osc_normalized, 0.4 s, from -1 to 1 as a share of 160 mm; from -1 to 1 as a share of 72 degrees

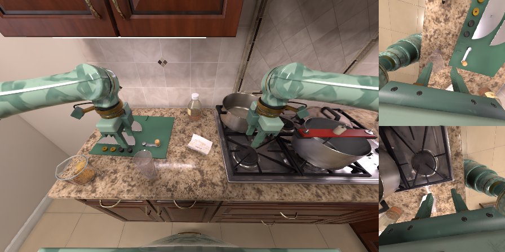R 400 -225 246, 0 0 -100, -100 0 0, 44. L 397 220 245, 0 0 -100, 100 -1 0, 44. Base. Head 0 45. Camera 111 -1 594, 71 0 -71, 0 -100 0

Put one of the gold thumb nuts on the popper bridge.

[0.000, 0.000, 0.000, 0.000, 0.000, 0.000, 0.20, 0.000, 0.000, 0.000, 0.000, 0.000, 0.000, 0.20, 0.016, 0.659, -0.001, 0.000, 0.000]
